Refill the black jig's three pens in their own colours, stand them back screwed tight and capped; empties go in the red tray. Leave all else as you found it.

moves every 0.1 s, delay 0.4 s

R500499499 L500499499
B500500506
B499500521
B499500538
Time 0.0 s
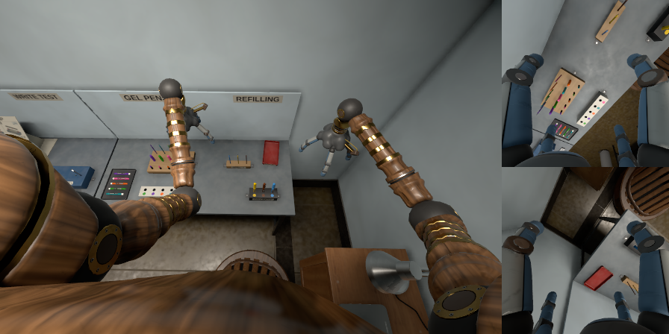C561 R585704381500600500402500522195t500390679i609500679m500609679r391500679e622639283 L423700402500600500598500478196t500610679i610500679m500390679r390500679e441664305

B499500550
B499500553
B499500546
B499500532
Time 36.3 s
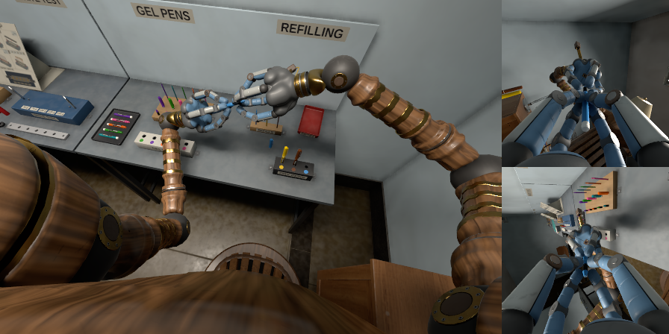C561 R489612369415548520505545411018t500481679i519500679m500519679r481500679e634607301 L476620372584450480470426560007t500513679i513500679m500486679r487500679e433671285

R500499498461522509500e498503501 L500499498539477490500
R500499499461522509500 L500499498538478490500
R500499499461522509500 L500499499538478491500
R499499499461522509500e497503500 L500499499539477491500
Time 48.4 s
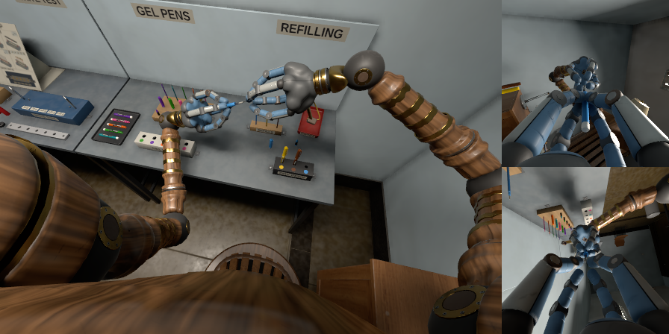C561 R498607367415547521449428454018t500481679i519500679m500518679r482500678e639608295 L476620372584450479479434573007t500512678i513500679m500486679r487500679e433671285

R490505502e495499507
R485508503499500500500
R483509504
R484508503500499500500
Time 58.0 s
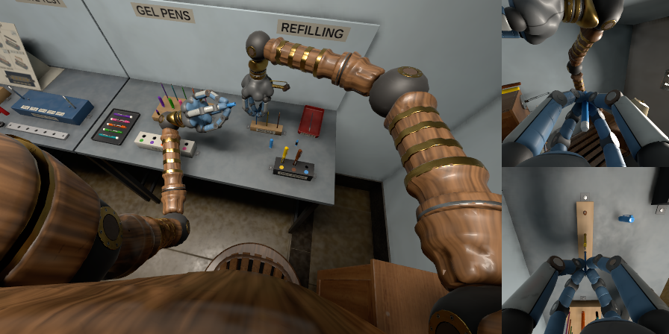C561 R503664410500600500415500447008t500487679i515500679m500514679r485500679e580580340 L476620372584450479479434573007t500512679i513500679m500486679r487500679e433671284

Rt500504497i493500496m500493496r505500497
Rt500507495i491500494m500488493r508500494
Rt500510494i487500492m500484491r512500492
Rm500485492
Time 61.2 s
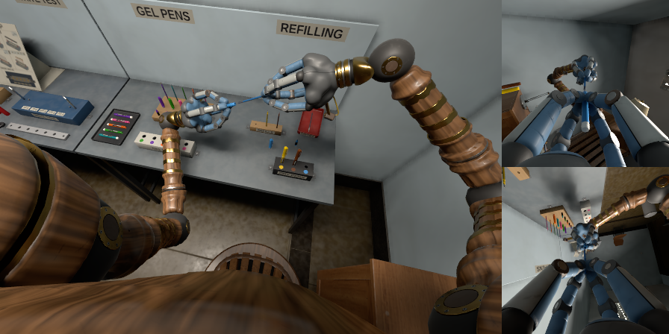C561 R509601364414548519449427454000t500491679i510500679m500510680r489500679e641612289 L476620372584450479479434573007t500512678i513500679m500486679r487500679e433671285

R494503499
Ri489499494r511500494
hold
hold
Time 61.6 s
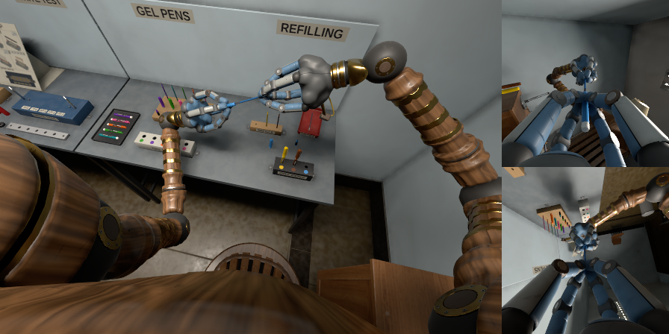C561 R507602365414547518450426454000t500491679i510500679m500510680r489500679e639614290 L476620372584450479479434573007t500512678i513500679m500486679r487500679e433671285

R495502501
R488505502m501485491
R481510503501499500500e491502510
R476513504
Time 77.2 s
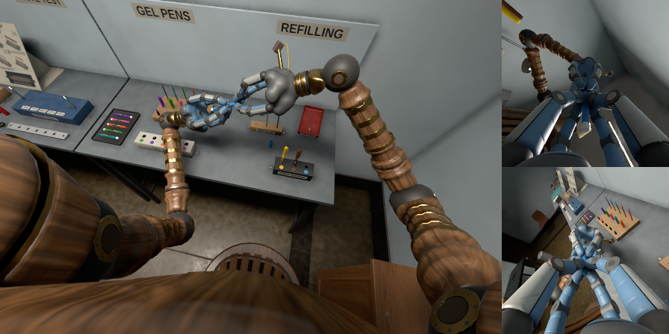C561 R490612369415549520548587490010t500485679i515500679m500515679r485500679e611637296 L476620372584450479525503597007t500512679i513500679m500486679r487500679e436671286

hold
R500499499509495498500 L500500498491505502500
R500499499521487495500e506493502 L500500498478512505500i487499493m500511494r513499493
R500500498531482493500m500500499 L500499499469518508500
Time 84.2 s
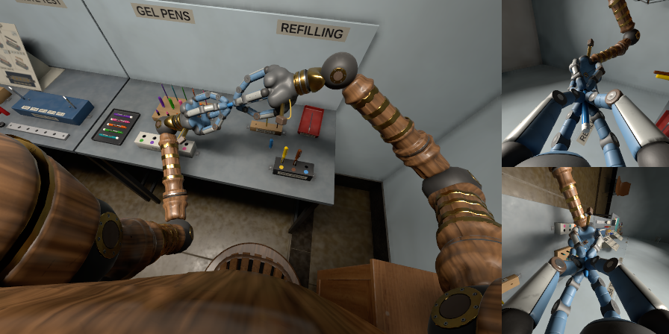C561 R489612369413548515483443581006t500488678i512500679m500514679r487500679e625621300 L476620372586451488529566431007t500513678i513500679m500486679r486500680e436672279

R500499498462521508500 L500500499539478492500
R500499499462521508500e497505498 L500499499539477492500
R500499499462522508500 L500499499539477492500
R500499498463522507500e498503499 L500500500539478493500e496498508
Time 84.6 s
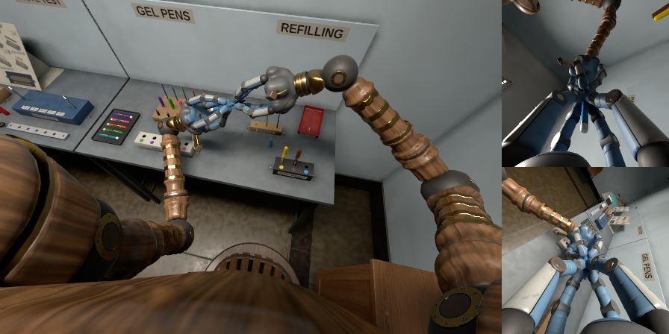C561 R489612369413547517518498598006t500488678i512500679m500514679r487500679e625622299 L476620372584448487552585493007t500513678i513500679m500486679r487500679e437672280

R500500498463521507500 L500500500539478493500
R500499499462522508500e497504500 L499499499539477492500
R500499499462522508500 L500499499539478492500
R500499498464521507500 L500499499538479493500
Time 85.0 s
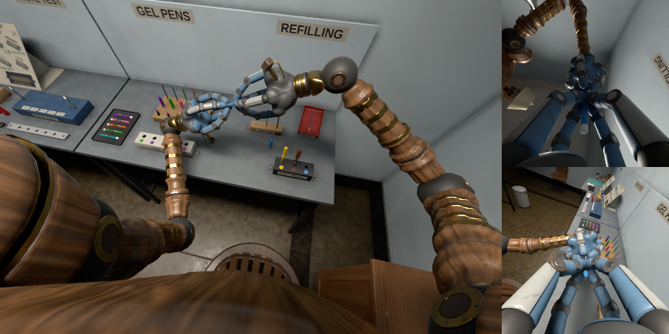C561 R489612369414547519546559566006t500488678i512500679m500514679r487500679e624625298 L476620372583447483550557565007t500513678i513500679m500486679r487500679e436672282

R500499498468518506500e496503500 L500499499533481493500
R500499499476514505500i494504497m497494497 L500499499525486495500i488501494m503511494r514498492
R500499499488507503500i494505497m496494497r508496496 L500499499513493498500
L500500499503498499500t500495497i488505493m505511493r513495492
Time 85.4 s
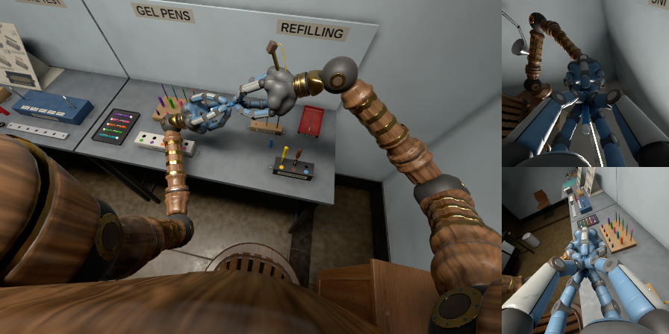C561 R489612369414548520551585514006t500488678i512497679m502514679r487502679e622627298 L476620372583448480530510595007t500513678i512499679m499486679r487501679e436671285

Ri494506497m495494497r507495497
hold
Rr507494496 Lt500496499i492503496m503507497r508496496
Lt500499500i499500500m500501500r501499500
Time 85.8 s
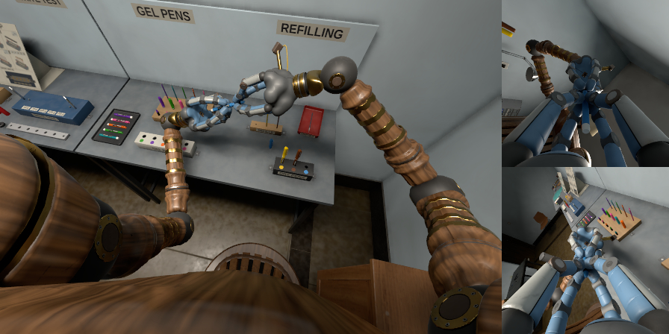C561 R489613370414548520546588489006t500488678i512497679m503514679r487503679e621628298 L476620372583448479517487598007t500513678i513497679m498487679r487503679e436671285

Lt500501500i501500500m499499500r499500500
Li501500500m500499500r499500500
Lt500502499i502501499m501498499r498499499
Lt500503499i502501499m501497499r498499499
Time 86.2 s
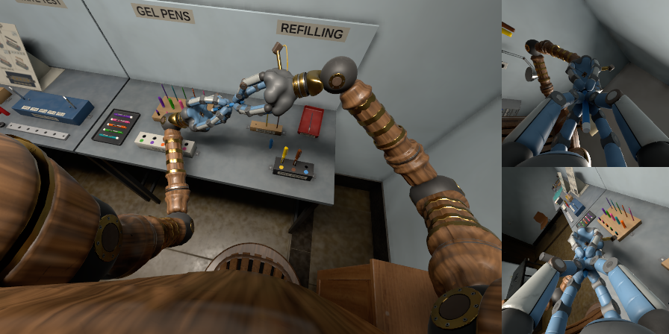C561 R489613369414548520547588489006t500488678i511499679m501514679r486501679e621628298 L476620372583448479517487598008t500513679i514496679m498486679r487504679e436671285

Lt500506500i507502500m501494500r494499500
Li506502500r494498500
Ri495501498r509500496 Lm501497501
Li501501500r498498500
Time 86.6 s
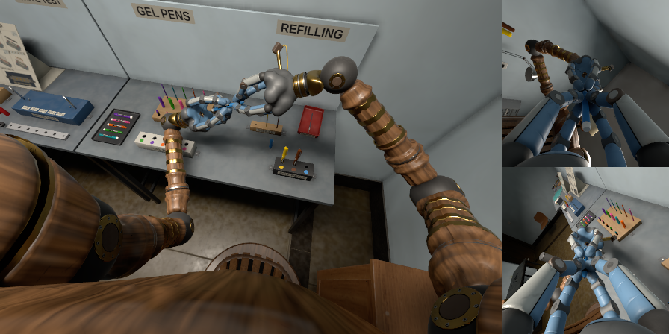C561 R489613369414548520547588489006t500488678i511501679m499514679r486498679e621628298 L476620372583448479517487598014t500517678i516497678m498483678r484503678e436671285

R503498498 Li500501500m501500500
R509494496
R518489494t499504498i496500497r509501495e512494494
R531481492e520491490
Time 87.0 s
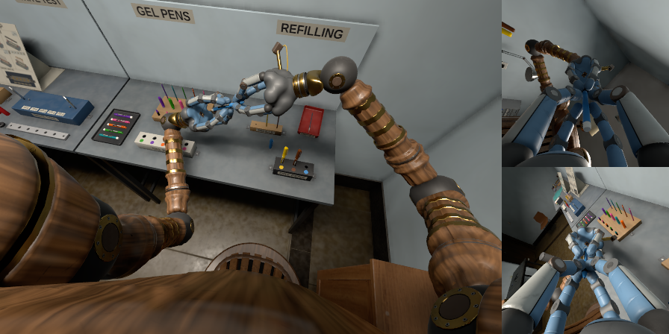C561 R489613369414548520547588489006t500488678i511501679m499514679r486498680e621628298 L476620372583448479517487598022t500521679i521499679m499479679r479501678e436671285

R542476489501499498500e525487487
R549477486502498494500e529479487
R549483486504495487500 L500499499499500501500
R543495487506491479500t499503498m500493496r509501495 L500499499495502502500
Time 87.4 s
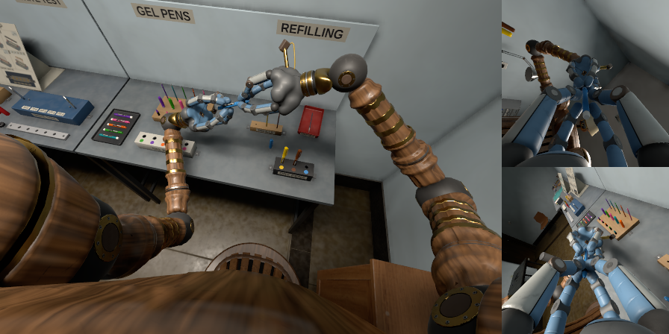C561 R499606367415548520547588489006t500488678i512500679m499514679r486499680e626625295 L476620372583448479517487598022t500521679i521500679m500479679r479500678e436671285

R536505488507488473500 L499499499492503503500
R533509488507486471500 L498499499492503503500
R533509488506484471500e515444514 L498499499493503502500
R533509488504483472500
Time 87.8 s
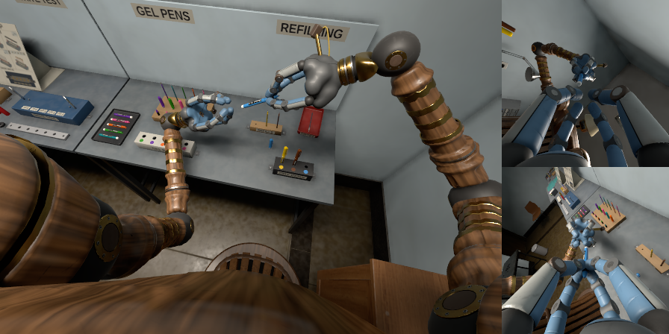C561 R517602362424562518563578498006t500488678i512500679m499514679r486499679e638613292 L476620372583449479518491598022t500521679i521500679m500479679r479500678e436671285

R533510488502483472500 L500499498499500501500
R532511489501482472500
R531516489500482473500 L500500499
R529527489498482475500e497464511
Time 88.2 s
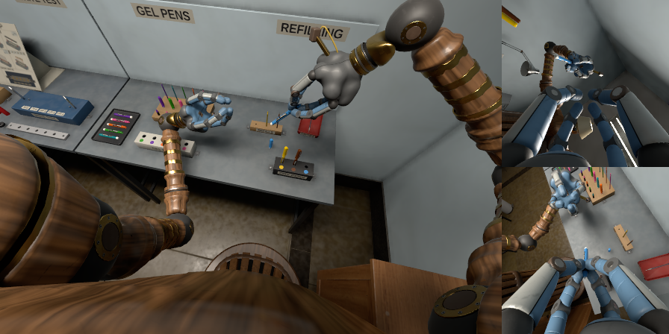C561 R536608356456589510588541525006t500488678i512500679m500514678r486500679e646590296 L476620372584450481522501597022t500521679i521500679m500479679r479500678e436671284

R525539491497485479500e500465506
R516549494498491486500e498489504
R508554496499496493500t499504498i496500498m499494497r509501495e499516500
R503554498e498527498
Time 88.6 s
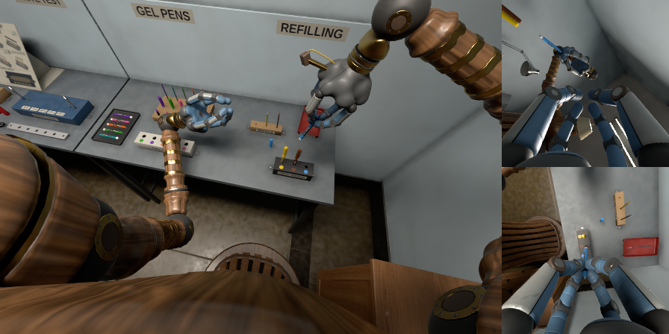C561 R550619351491600502587507549006t500488678i512500679m500514678r486500679e646573301 L476620372585450482522501598022t500521679i521500679m500479679r479500678e436671284

R500546499e498526497
R499531498e498518498
R499517498
R499506499t499503499i497501499m498495498r508500496
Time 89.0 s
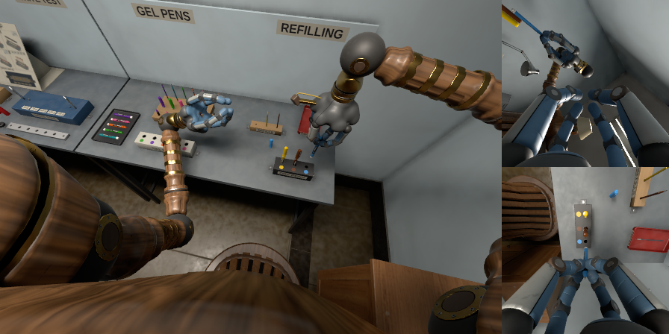C561 R554642350500600500584500554006t500488678i512499679m500514678r487500679e645576301 L476620372585450482522501598022t500521679i521500679m500479679r479500678e436671284

Rt499502499i498501499m498496498r507499496
R500499499500499500500
hold
hold
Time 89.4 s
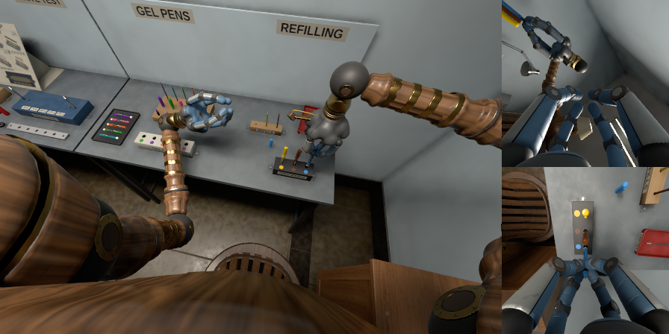C561 R554649350500600500585500553006t500488678i512499679m500514679r487500679e645581300 L476620372585450482522501598022t500521679i521500679m500479679r479500678e436671284

hold
R499505499501500501500
R498511499502501502500
R499518499
R500523499501500500500
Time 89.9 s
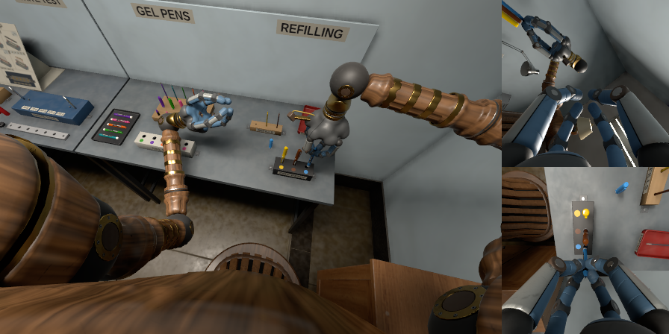C561 R554649350500600500584500554006t500488679i513499679m500514679r487500679e645581300 L476620372585450482522501598022t500521679i521500679m500479679r479500678e436671284

R500522499e499510498
R499518499m499497498r506500497
R499510499t500501499i499500499m500499499r502500499
Rt500499500i501500500m500501500r499500500
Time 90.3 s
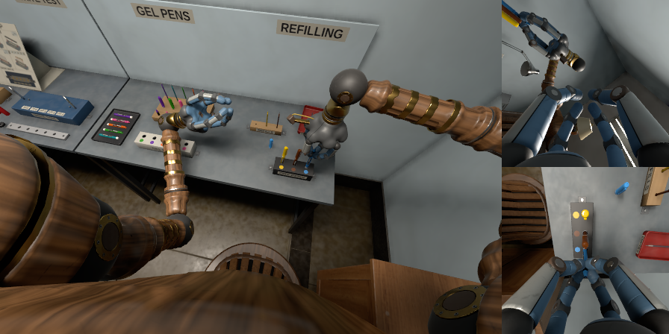C561 R554656350498600501585501553006t500488679i513499679m500514679r487500679e645587298 L476620372585450482522501598022t500521679i521500679m500479679r479500678e436671284

Rt500498500i502500500m500501500r499500500
Rt500498500i502500500m500502500r498500500
Rt500497500i503500500m500503500r498500500
Rt500494500i506500500m500506500r495500500
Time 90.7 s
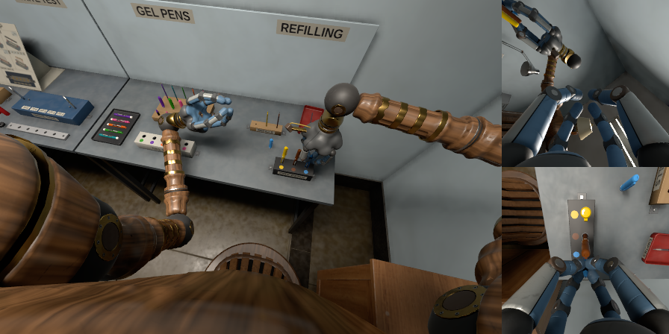C561 R553662350499600502584500554007t500488678i513499679m500515679r486500679e645589298 L476620372585450482522501598022t500521679i521500679m500479679r479500678e436671284

Rm500504500
hold
Ri502501500r498500500
R500498499
R500492499
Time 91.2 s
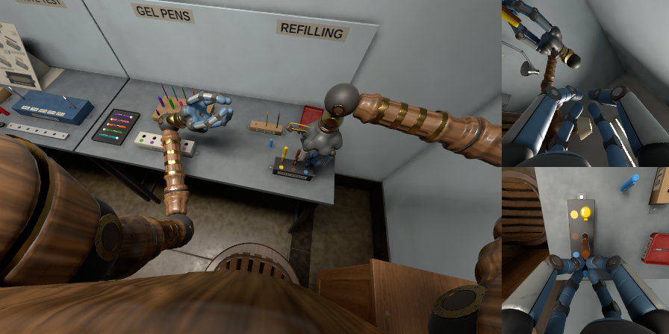C561 R553662350499600502584500554017t500482678i518499679m500519678r482500679e645589298 L476620372585450482522501598022t500521679i521500679m500479679r479500678e436671284

R500483499
R499470499
R496460502e499477509
R485463512
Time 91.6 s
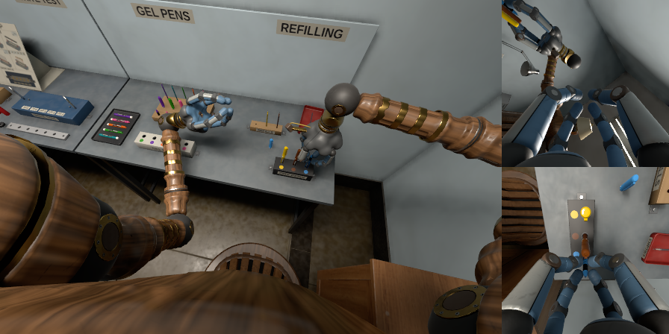C561 R554661350499600502584500554021t500480678i521500679m500520679r480500679e645588298 L476620372585450482522501598022t500521679i521500679m500479679r479500678e436671284

R473474524
R465494532499500499500
R461510536e459502539
R460516536e457504536
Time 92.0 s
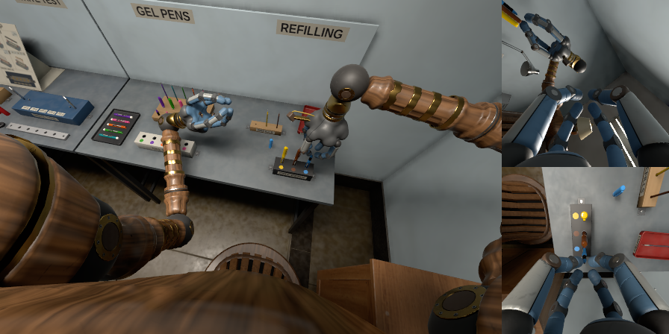C561 R551646353498600502584500554021t500480678i521500679m500520679r480500679e643580302 L476620372585450482522501598022t500521679i521500679m500479679r479500678e436671284

R461517535500500500500e457506532
R462522533500500500500e457509528
R466528530
R478536520
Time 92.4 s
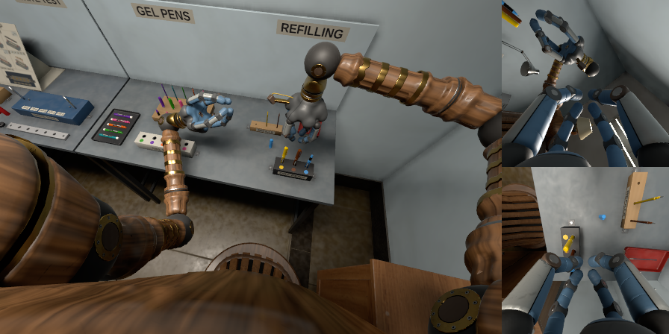C561 R533648370500600500584500554021t500480678i521500679m500520679r480500679e627580318 L476620372585450482522501598022t500521679i521500679m500479679r479500678e436671284

R490541510
R497534502e492517500
R500521499
R502510499501500500500
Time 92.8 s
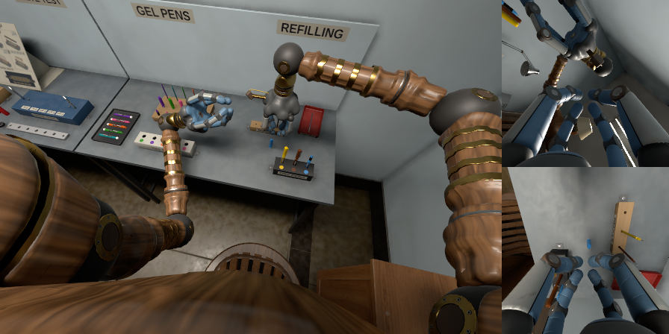C561 R520662381500600499584501554021t500480678i521500679m500520679r480500679e611585328 L476620372585450482522501598022t500521679i521500679m500479679r479500678e437671283

hold
hold
hold
R500504499
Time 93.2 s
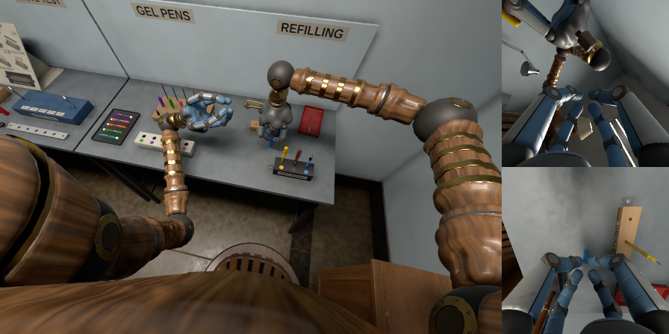C561 R520670382500600500584500554021t500480678i521500679m500520679r480500679e608590328 L476620372585450482522501598022t500521679i521500679m500479679r479500678e436671284

R500510499
R500516499
R500519499
R500517499
R500512499t500502500i497500500m500498500r503500500e497504500
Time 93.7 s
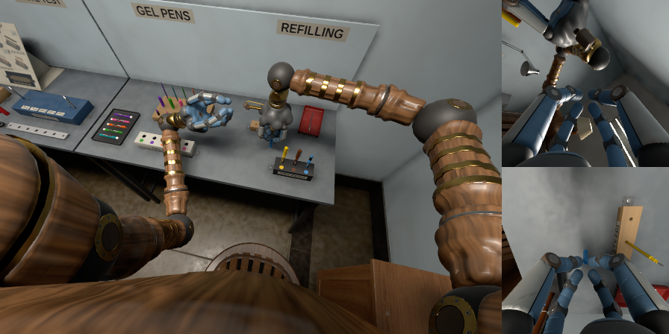C561 R520672382500600500584500554021t500480678i521500679m500520679r480500679e608592328 L476620372585450482522501598022t500521679i521500679m500479679r479500678e436671284

R500506499t500504500i495500500m500496500r505500500
Rt500504500i495500500m500495500r505500500
Rt500504500i495500500m500495500r506500500
Rt500504500i494500500m500495500r506500500
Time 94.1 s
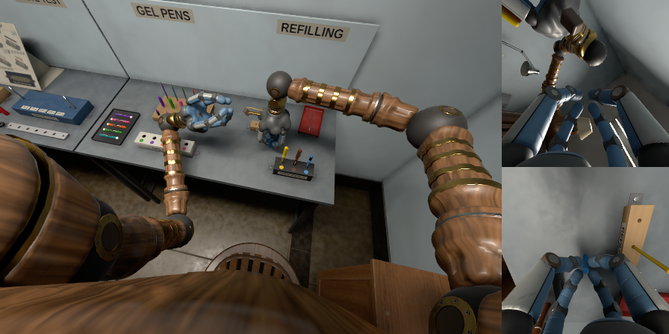C561 R519680382500600499584500554020t500480678i520500679m500520679r480500679e607595327 L476620372585450482522501598022t500521679i521500679m500479679r479500678e436671284

Rt500504501i497500500m500499500r501500500
Rt500502499i495500497m500496498r505500497
Rt500504497i491500494m500491495r510500494
R501498499t500506494i488500492m500487492r514500492
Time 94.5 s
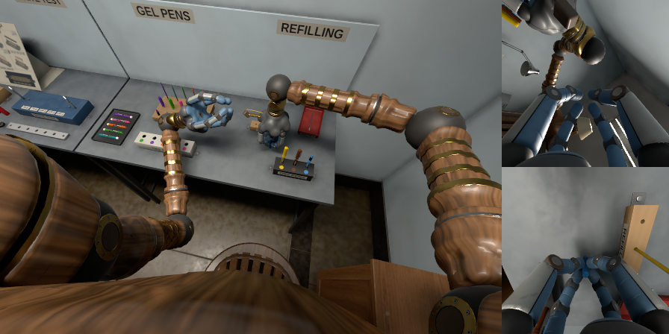C561 R519681382500600500584500554011t500485679i516500680m500516679r485500680e607595327 L476620372585450482522501598022t500521679i521500679m500479679r479500678e436671284

R500491499m500488493r512500492
R500481499t500506496i489500494m500490494r512500493
R500466499t500506497
R501452499i489501494e504476505
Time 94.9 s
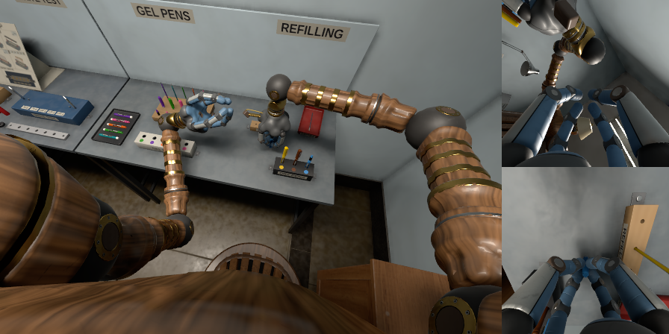C561 R519681382500600500584500554009t500486679i514500679m500514679r486500679e607595327 L476620372585450482522501598022t500521679i521500679m500479679r479500678e436671284

R502444498e506469505
R505441495e508469503
R512444487e515474497
R522451478e524478490
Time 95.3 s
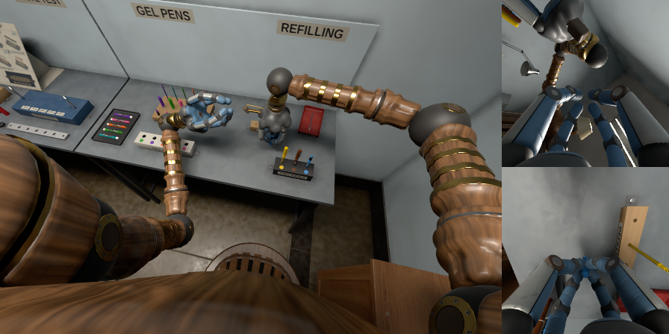C561 R519669382500600500584500554008t500486678i514499679m500514678r486500679e609589328 L476620372585450482522501598022t500521679i521500679m500479679r479500678e436671284

R533465469e533485482
R541478463e541494473
R544490459e542499468
R544497458e542502464
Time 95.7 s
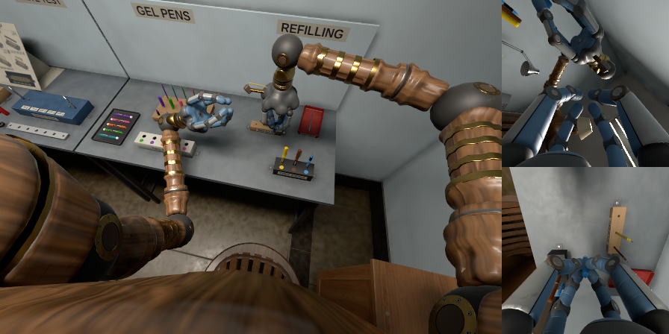C561 R525643377500600501584500554008t500486678i514500679m500514678r486500679e616577326 L476620372585450482522501598022t500521679i521500679m500479679r479500678e436671283

R542503460e539506462
R537507465e533507464
R523513477e520508476
R509515489
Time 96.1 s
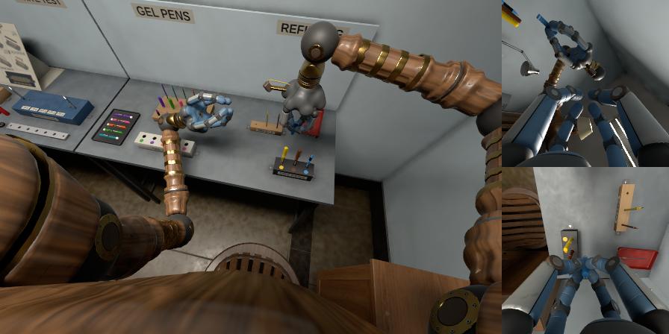C561 R540637362500600501584500554008t500486678i514500679m500514678r486500679e635575312 L476620372585450482522501598022t500521679i521500679m500479679r479500678e436671284

R502510497
hold
hold
hold
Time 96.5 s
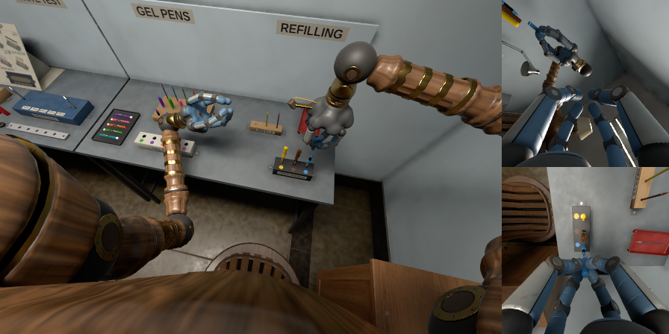C561 R553641350500600500584500554008t500486678i514500679m500514678r486500679e645578301 L476620372585450482522501598022t500521679i521500679m500479679r479500678e436671284

R500505498t500509496i486502492m499487493r515500492
R500512498t500516491i475501484m499477485r525500484
R500517499t500522485i467501475m500468476r534500475
R499520499500500499500t500522485i467501475m500467476r534500474
